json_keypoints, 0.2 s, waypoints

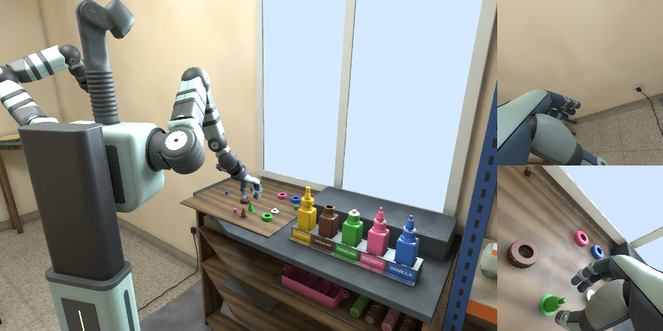R 432 -297 67, 0 -1 -100, 72 -69 0, 36, tips 12 15 105, 20 63 106, 6 63 106, -9 34 55. L 441 331 394, 0 0 -100, -99 -17 0, 81, tips 13 10 103, 18 -89 104, 3 -89 105, -11 -90 102. Base. Camera -691 -614 593, 91 26 -32, 27 -96 -2
{"right": {"points": [432.1, -296.2, 187.3, 411.5, -277.5, 67.3, 451.8, -316.1, 67.3], "thumb": [12.4, 15.0, 104.8], "index": [19.8, 63.4, 105.7], "middle": [5.5, 63.4, 105.5], "ring": [-8.6, 33.8, 55.4]}, "left": {"points": [440.7, 331.1, 513.7, 391.0, 322.8, 393.7, 490.2, 339.8, 393.7], "thumb": [12.6, 10.3, 103.3], "index": [17.7, -89.0, 104.3], "middle": [3.4, -89.5, 105.3], "ring": [-10.6, -90.1, 102.1]}, "base": [0.0, 0.0, 0.000]}

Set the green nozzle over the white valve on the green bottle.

{"right": {"points": [432.0, -297.0, 178.1, 415.3, -282.1, 58.1, 447.8, -313.2, 58.1], "thumb": [12.4, 22.0, 104.8], "index": [19.8, 57.4, 105.7], "middle": [5.5, 57.4, 105.5], "ring": [-8.6, 33.8, 55.0]}, "left": {"points": [441.2, 330.9, 513.5, 391.5, 323.0, 393.5, 490.6, 340.1, 393.5]}, "base": [0.1, 0.2, 0.000]}
